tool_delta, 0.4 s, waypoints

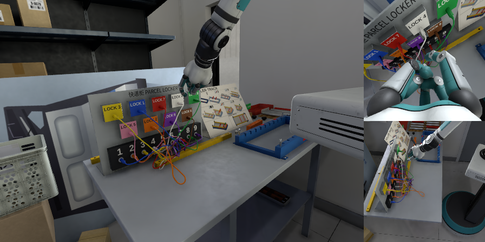R 24 94 746, -31 74 60, 54 66 -53, 26, tips 0 17 120, 15 -5 146, -15 -21 74, 13 -15 97, -16 -5 146. Base. Camera 386, -2 27 96, 100 7 0

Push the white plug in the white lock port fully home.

R528472567500500498507t500511483i501501500m502502515r499498497l500500500 B500500500
